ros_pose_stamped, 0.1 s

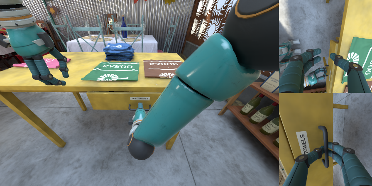R 523 -3 690, 91 0 -41, -41 1 -91, 0, tips 0 -6 144, 12 6 146, -12 6 146. L 476 265 898, 17 0 -99, 99 0 17, 22, tips 0 20 145, 12 -19 146, -12 -19 146. Base. Head 0 38. Camera 196 0 1052, 79 0 -62, 0 -100 0
right_pose: {position: {x: 0.5229, y: -0.0033, z: 0.6896}, orientation: {x: -0.592, y: 0.596, z: -0.381, w: 0.387}}
right_gripper: {position: 0.0000}
right_thumb: {thumb_x: 0.0000, thumb_y: -0.0058, thumb_z: 0.1443}
right_index: {index_x: 0.0115, index_y: 0.0060, index_z: 0.1456}
right_middle: {middle_x: -0.0115, middle_y: 0.0059, middle_z: 0.1460}
left_pose: {position: {x: 0.4765, y: 0.2648, z: 0.8983}, orientation: {x: 0.705, y: 0.704, z: 0.059, w: 0.058}}
left_gripper: {position: 0.0222}
left_thumb: {thumb_x: 0.0000, thumb_y: 0.0201, thumb_z: 0.1453}
left_index: {index_x: 0.0115, index_y: -0.0192, index_z: 0.1463}
left_middle: {middle_x: -0.0115, middle_y: -0.0192, middle_z: 0.1464}
base: {forward: 0.0000, left: 0.0000, turn_left: 0.000}
head: {pan: 0.000, tilt: 0.665}

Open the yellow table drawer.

right_pose: {position: {x: 0.4947, y: -0.0033, z: 0.6892}, orientation: {x: -0.600, y: 0.604, z: -0.368, w: 0.374}}
right_thumb: {thumb_x: 0.0000, thumb_y: 0.0155, thumb_z: 0.1315}
right_index: {index_x: 0.0115, index_y: -0.0108, index_z: 0.1367}
right_middle: {middle_x: -0.0115, middle_y: -0.0117, middle_z: 0.1370}
left_pose: {position: {x: 0.4753, y: 0.2646, z: 0.8992}, orientation: {x: 0.705, y: 0.704, z: 0.060, w: 0.059}}
left_gripper: {position: 0.0223}
left_index: {index_x: 0.0115, index_y: -0.0193, index_z: 0.1462}
left_middle: {middle_x: -0.0115, middle_y: -0.0199, middle_z: 0.1461}
head: {pan: 0.000, tilt: 0.662}
